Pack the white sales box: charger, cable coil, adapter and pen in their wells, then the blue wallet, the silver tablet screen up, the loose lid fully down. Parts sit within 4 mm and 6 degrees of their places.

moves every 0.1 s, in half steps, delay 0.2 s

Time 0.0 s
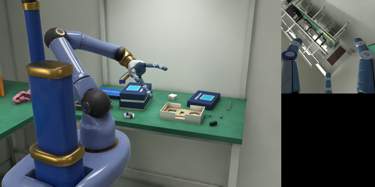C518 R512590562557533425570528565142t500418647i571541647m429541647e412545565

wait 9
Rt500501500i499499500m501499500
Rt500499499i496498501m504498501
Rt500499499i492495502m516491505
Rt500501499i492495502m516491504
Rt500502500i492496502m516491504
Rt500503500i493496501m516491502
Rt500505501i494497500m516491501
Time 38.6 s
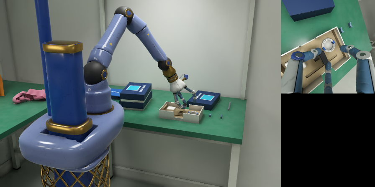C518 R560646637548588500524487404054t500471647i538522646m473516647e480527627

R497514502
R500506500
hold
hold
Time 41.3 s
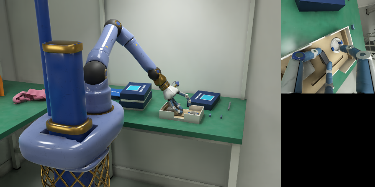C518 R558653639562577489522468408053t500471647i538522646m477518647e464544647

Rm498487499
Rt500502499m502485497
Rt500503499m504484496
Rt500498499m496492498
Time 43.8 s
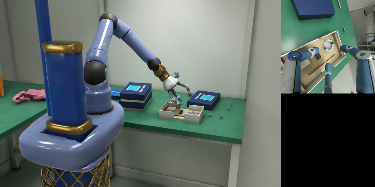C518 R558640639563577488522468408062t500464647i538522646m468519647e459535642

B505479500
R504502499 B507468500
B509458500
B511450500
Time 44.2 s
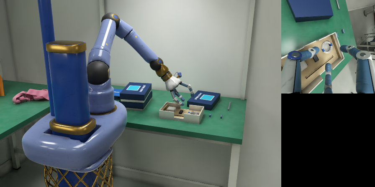C518 R562640638563577488522468408063t500464646i538522646m468519647e464535642

B512444500
B513440500
B514438500
B513439501
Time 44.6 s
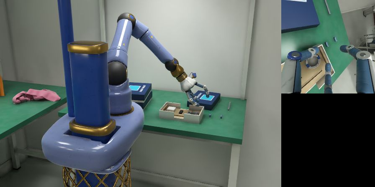C518 R584640635563577488522468408063t500464646i538522646m468519647e485535639

B512443501
B511449500
B510457500
B508466500
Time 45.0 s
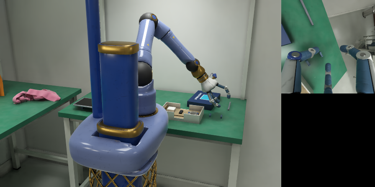C518 R611640632563577489523468408063t500464646i538522646m468519647e512535635

B505476500
B502487500
hold
hold
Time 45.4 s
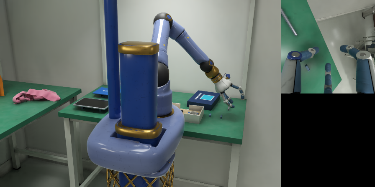C518 R627640630563577489523468408063t500464646i538522646m468519647e528535633

hold
hold
hold
Rt500497500i499499499m497502499
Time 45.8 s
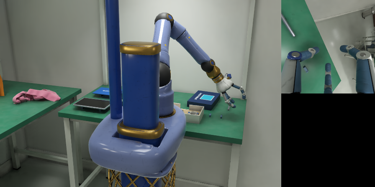C518 R628640630563577489523468408063t500464646i538522646m468519647e529535633

R502502509501494504500t500497494i494496493m500500493
R504502518503488510500t500502490i490494487m505497486
R505504526504480518500t500506487i490494488m506496487
R507506535503474520500t500509491i491495492m507496492
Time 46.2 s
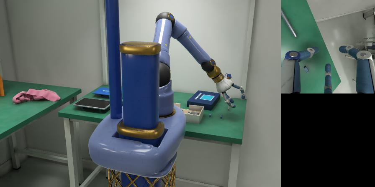C518 R628640631561579491526469409060t500462643i534520643m468519643e530535632

R511504540504472522500i491495497m509495497
R509504541503472523500t500504499i491495500m510494500
R509506541501472524500t500503500i491495500m509495500
R508508542501472524500t500505500i496497500m504497500
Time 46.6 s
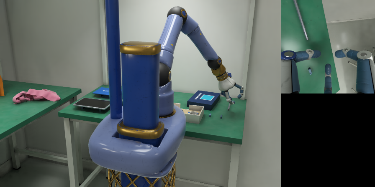C518 R630642640547588504549477416035t500472633i521512633m479512633e547527620

R508510542501472524500t500507500i497498500m503498500
R508512542499472524500m502499500
R509514544499472524500t500504500
R509516544497472522500t500504500
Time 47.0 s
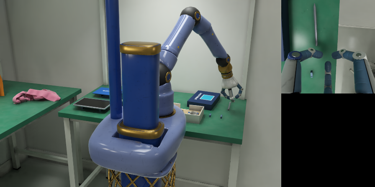C518 R631645650530595510569486429023t500478633i516509633m484509633e561529613

R508518542496472524500t500502498i495498497m504498497
R506522543494472522500t500502500i499500500m500500499
R506522543493472521500t500501500m499500500
R506522543493472521500i502501501
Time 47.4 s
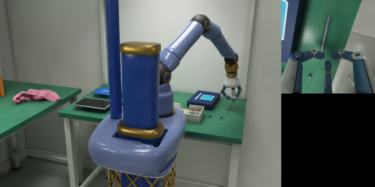C518 R632648658513599511582496443018t500482632i514508632m486508632e570536612

R505522539492476519500
R503522533492480516500
R503522523496486511500
R501522512498492504500
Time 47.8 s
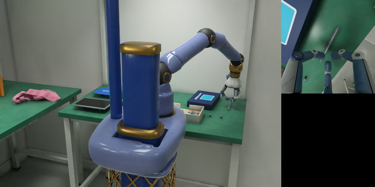C518 R633653667496600505592505460019t500482633i515509633m485508632e578553616

R501514504
R500506503500500500500
hold
hold
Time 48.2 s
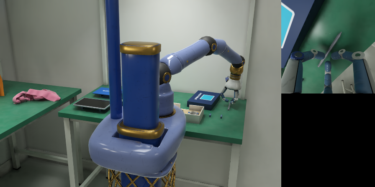C518 R633657669492600503593508465019t500482633i515509633m485508632e580563619

hold
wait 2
R500508500
R500516500501498502500
R501518502
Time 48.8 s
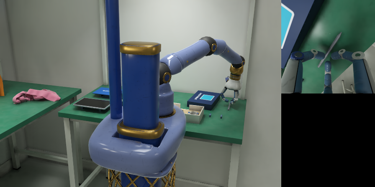C518 R633657669492600503593508465019t500482633i515509633m485508632e580563619

R503518500
R500516500
R499514498
R500508500
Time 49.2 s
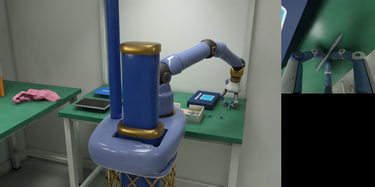C518 R634662669492600503594509466019t500482633i515509633m485508632e581567619

R500502500
hold
hold
hold
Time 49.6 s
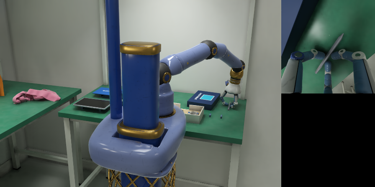C518 R633663669492600503594509466019t500482633i515509633m485508632e582568619

Rt500503500i498498500m502499500
Rt500505500i496497500m504498500
Rt500505500i496497500
Rt500505500i495498500m504498500
Rt500499500i495497499m504497500
Ri495497499m504497500
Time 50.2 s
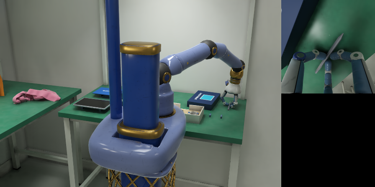C518 R633663669492600503594509466012t500486633i512507634m488508633e581567619

Ri495496499m505496499
Ri495496499m505497499
Ri496497499m505497499
Rt500502498i498498498m501499498
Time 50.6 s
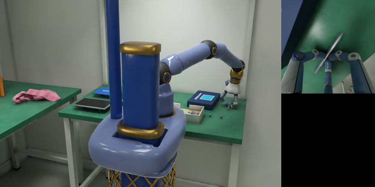C518 R633663669492600503594509466007t500484633i507505633m492505633e582568619

R500494500t500504497i496497496m503498496
R500488500t500505497i495497495m504497495
R500484500m505497497
R500486500
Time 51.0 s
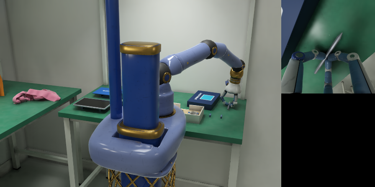C518 R633662669492600503594509466005t500485632i506504633m493505632e581567619

R500486500m504497497
R500486500
R500486500
R500488500
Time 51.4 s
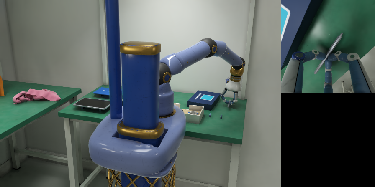C518 R634659669492600503594509466005t500485632i506505633m493505632e581565619

hold
R499498498
hold
hold
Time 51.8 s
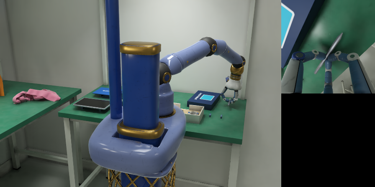C518 R634657669492600503594509466005t500485632i506505633m493505632e581564619

R487490493500492500500
R470478485500484500500
R454466477502476499500
R444460470500468500500
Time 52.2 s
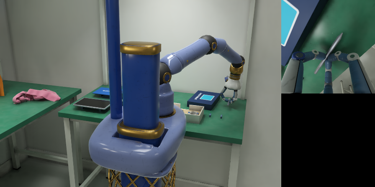C518 R630655668492600503595509471005t500485632i506505633m493505632e579558618

R438456467500464500500e477420467
R438458467500464503500e477430467
R438468467500464503500e473440473
R437478468498464501500
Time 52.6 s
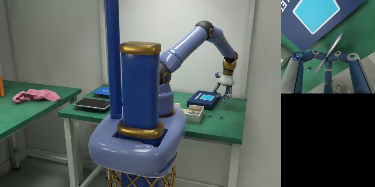C518 R619647662492600502599508494005t500485632i506505633m493505632e575544613

R437484468498466501500
R438486467498466501500
R438488467498464501500
R437490468500464503500
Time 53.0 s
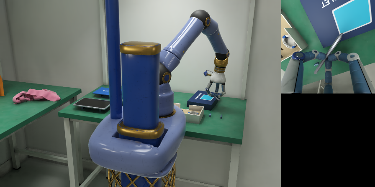C518 R603642654492600499597508524005t500485632i506505633m493505632e567529606

R437492468500464503500
R438494467498466501500
R437498465498466501500
R437500465498464501500
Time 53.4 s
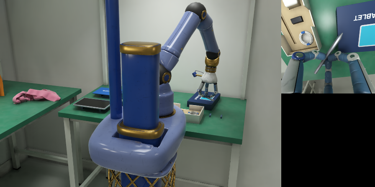C518 R591641648492600497588508547005t500485632i506505633m493505632e562522602

R438504467500464503500
R438508467500466503500
R438512467500466500500
R438518467500466500500
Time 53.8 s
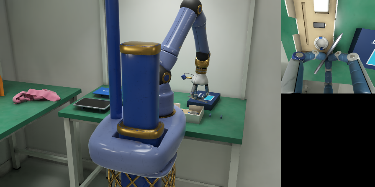C518 R577641640493600495572509569005t500485632i506505633m493505632e556517598

R436528467498464501500
R438538467498464501500
R444542468500468503500
R452540471500474503500
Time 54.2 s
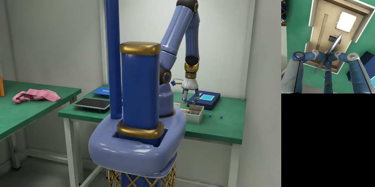C518 R561648632495600493548508587005t500485632i506505633m493505632e551514598

R469534483500484500500
R487528493500492500500
R498516497
R500506500
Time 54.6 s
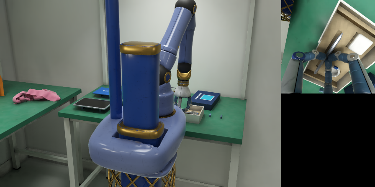C518 R554655628495600493536509593005t500485632i506505633m493505632e551516603

hold
hold
hold
hold
hold
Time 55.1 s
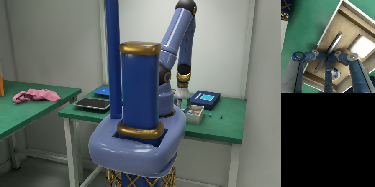C518 R554657628495600492535509593005t500485632i506505633m493505632e552518605

R500506500499500498500
R499512498499502496500
R498512501
R498508501
hold
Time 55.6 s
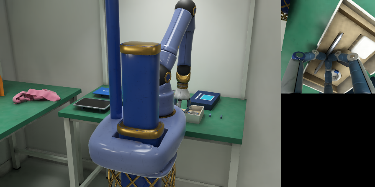C518 R554658628496600492536509593005t500485632i506505633m493505632e551519607

hold
hold
Ri497497497m503497498
Rt500501499i502500498m498500498
Rt500498500i507503499m493503500
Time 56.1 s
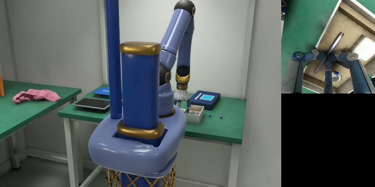C518 R553659628497600492536509593005t500485632i506505633m493505632e550519608

Ri509504500m492504500
Rt500497501i509504501m492503501
Rt500499501i505502501m496502501
Ri501501500
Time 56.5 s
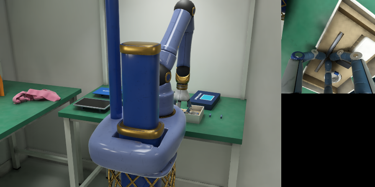C518 R553659628497600492536509593015t500483632i513508632m487508632e550519608

hold
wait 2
R500476500t500495499i505502500m496502500
R497452502t500489500i509505500m491505500
R481438515501496502500t500485501i514507502m487508502
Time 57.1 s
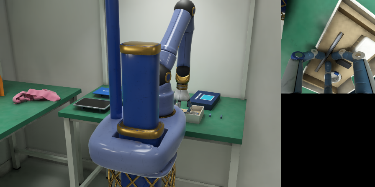C518 R553659628497600492536509593020t500482633i515509632m485509633e550519608

R463434534504494505500t500485506i516509509m484509509e479468453
R447440549508494507500t500483513i513508512m484509513
R438448557509492508500t500482511i512507509m485509510
R431452562510490510500t500481507i516509506m484509505
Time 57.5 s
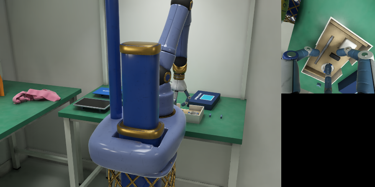C518 R548645633495600495533507594054t500466637i531517638m470518638e546512598

R431454562510490510500t500483502i518510503m484509502
R430456563510490510500t500482500i519511502m483510501
R429460566510490510500t500482499i517510500m484509500
R428466567510490510500t500481500i516509500m484509500
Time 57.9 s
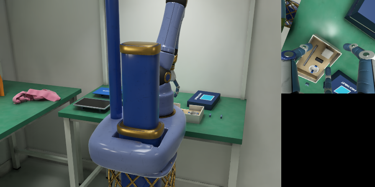C518 R533634647490599501526501597099t500443647i549528647m450529647e540508595

R425472566511490511500t500487501i514508500m486508500
R423476568511490511500
R423478568511490511500t500495500
R425480569511490511500t500496499
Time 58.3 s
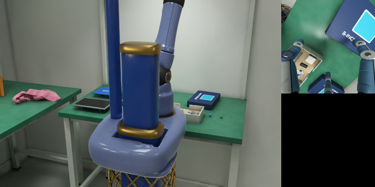C518 R516627662483598508519496598142t500421647i570540647m430540647e537509597

R425482569511490511500t500498499
R423486568511490511500
R422490569511490511500
R423494570510490513500
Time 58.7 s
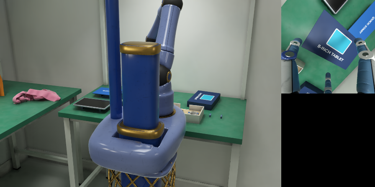C518 R499622677475596513511489599142t500418646i571541647m429541647e536513606

R423500570510490513500e499542557
R423502570510490513500
R423504570510490513500
R423510568510490513500
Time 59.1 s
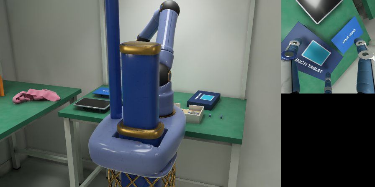C518 R482621693466592517505484599142t500418646i571541647m429541647e534520617

R425520566510490513500
R428534567510490513500
R431548564510492513500
R433556560510492513500
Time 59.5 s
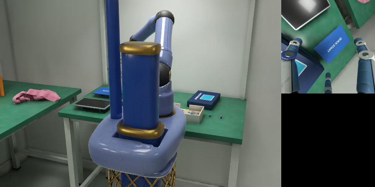C518 R464624708456588519498478598142t500418646i571541647m429541647e529532630

R434556559509492511500
R439552555509492511500
R447546549507494509500
R468540530505498506500
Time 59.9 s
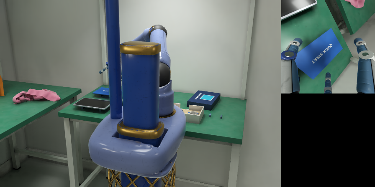C518 R450635721448583520493473596142t500418646i571541647m429541647e522551642

R485534514504500505500
R495518507
hold
hold
